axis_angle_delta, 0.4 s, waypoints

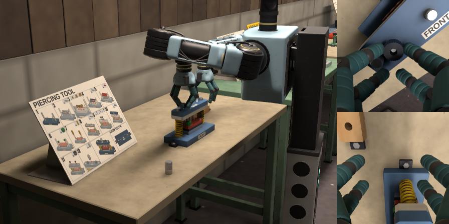R 363 -239 119, 0 0 -100, -99 16 0, 66, tips 19 -41 131, 19 41 131, -19 41 131, -19 -41 131. L 362 7 159, -1 0 -100, -82 -58 1, 21, tips 19 19 131, 19 -18 131, -19 -12 129, -19 12 129. Base. Camera -237 1608 665, 37 -88 -30, -92 -38 -1

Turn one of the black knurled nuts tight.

right position: 0.0 0.0 0.0; gripper: 6.7; index: 0.0 0.1 0.0; middle: 0.0 0.0 0.0; ring: 0.0 0.0 0.0
left position: -0.6 -0.6 0.4; rotation: 0.01 -0.01 1.00 28.8; gripper: 2.9; thumb: 0.0 0.4 0.0; index: 0.0 -0.3 0.0; middle: 0.0 -0.2 0.0; ring: 0.0 0.2 0.0
base: 0.0 0.0 0.0
